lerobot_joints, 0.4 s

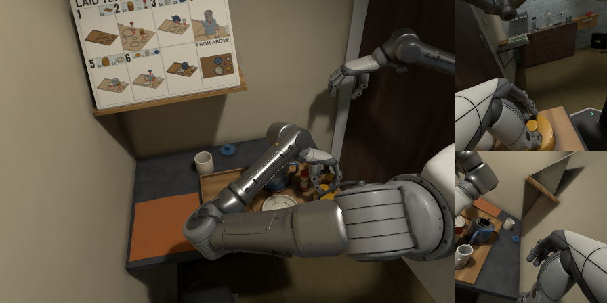R joints 54 48 -40 106 82 -58 -9, 674 -93 1111, 10 22 -97, 39 89 24, 55, tips 13 15 134, 25 86 135, 7 87 136, -11 87 131. L joints 34 47 -41 126 90 -77 -11, 422 94 968, -34 -2 -94, -5 100 -1, 28, tips 15 -29 134, 26 -72 135, 7 -73 135, -11 -43 70. Torso joints 815. Base. Camera -147 487 1744, 73 -13 -67, -27 -96 -11
{"right_j1.pos": 53.9, "right_j2.pos": 48.3, "right_j3.pos": -39.8, "right_j4.pos": 106.4, "right_j5.pos": 82.2, "right_j6.pos": -58.5, "right_j7.pos": -9.2, "right_grip.pos": 53, "right_thumb_x.pos": 12.7, "right_thumb_y.pos": 15.1, "right_thumb_z.pos": 134.3, "right_index_x.pos": 24.9, "right_index_y.pos": 86.4, "right_index_z.pos": 135.4, "right_middle_x.pos": 6.5, "right_middle_y.pos": 86.6, "right_middle_z.pos": 135.5, "right_ring_x.pos": -11.4, "right_ring_y.pos": 87.4, "right_ring_z.pos": 130.9, "left_j1.pos": 34.5, "left_j2.pos": 46.5, "left_j3.pos": -41.3, "left_j4.pos": 126.3, "left_j5.pos": 89.8, "left_j6.pos": -76.6, "left_j7.pos": -11.4, "left_grip.pos": 27, "left_thumb_x.pos": 15.0, "left_thumb_y.pos": -28.8, "left_thumb_z.pos": 134.3, "left_index_x.pos": 25.6, "left_index_y.pos": -72.5, "left_index_z.pos": 135.4, "left_middle_x.pos": 6.5, "left_middle_y.pos": -72.8, "left_middle_z.pos": 135.1, "left_ring_x.pos": -10.6, "left_ring_y.pos": -42.9, "left_ring_z.pos": 69.6, "t1.pos": 814.7, "forward.pos": 0.0, "left.pos": 0.0, "turn_left.pos": 0.0}

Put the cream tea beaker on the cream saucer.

{"right_j1.pos": 53.9, "right_j2.pos": 48.3, "right_j3.pos": -39.8, "right_j4.pos": 106.4, "right_j5.pos": 82.3, "right_j6.pos": -58.5, "right_j7.pos": -9.2, "right_grip.pos": 53, "right_thumb_x.pos": 12.3, "right_thumb_y.pos": 15.4, "right_thumb_z.pos": 134.2, "right_index_x.pos": 24.9, "right_index_y.pos": 85.6, "right_index_z.pos": 134.7, "right_middle_x.pos": 5.8, "right_middle_y.pos": 86.8, "right_middle_z.pos": 135.5, "right_ring_x.pos": -11.4, "right_ring_y.pos": 87.2, "right_ring_z.pos": 130.9, "left_j1.pos": 37.4, "left_j2.pos": 48.1, "left_j3.pos": -38.7, "left_j4.pos": 128.7, "left_j5.pos": 93.8, "left_j6.pos": -78.0, "left_j7.pos": -7.9, "left_grip.pos": 46, "left_thumb_x.pos": 12.7, "left_thumb_y.pos": -17.4, "left_thumb_z.pos": 134.3, "left_index_x.pos": 25.6, "left_index_y.pos": -84.1, "left_index_z.pos": 135.4, "left_middle_x.pos": 6.5, "left_middle_y.pos": -83.9, "left_middle_z.pos": 135.1, "left_ring_x.pos": -10.6, "left_ring_y.pos": -43.2, "left_ring_z.pos": 70.9, "t1.pos": 814.8, "forward.pos": 0.0, "left.pos": 0.1, "turn_left.pos": 0.0}
